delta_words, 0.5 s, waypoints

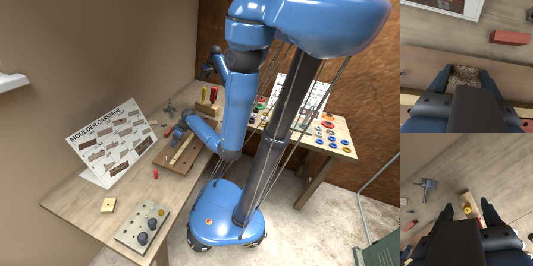R 72 551 1333, -25 93 28, 74 0 67, 66. L -88 757 849, -31 94 13, 39 0 92, 71. Base. Camera 814, 5 63 78, 100 -8 0

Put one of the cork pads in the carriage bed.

R left 22 down 13 near 16 ccw 5 tipright 1 L left 1 up 7 near 2 tipaway 0 open 1 B500500500
